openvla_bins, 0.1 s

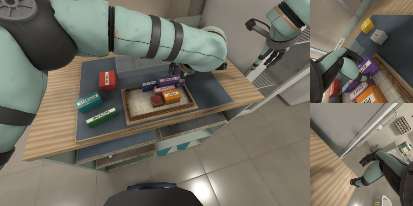R 391 -139 444, -1 55 84, 94 -28 20, 52, tips 12 7 105, 17 71 105, 4 72 106. L 78 -95 460, -11 57 81, 27 80 -53, 34, tips 13 -12 105, 18 -59 105, 3 -59 105. Base. Head -3 39. Camera 403, 2 -55 -84

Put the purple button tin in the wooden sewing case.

128 128 128 128 128 128 166 128 128 128 128 128 128 128 128 128 127 129 130 130 131 126 62 128 128 128 128 128 128 128 128 128 128 128 128 128 128
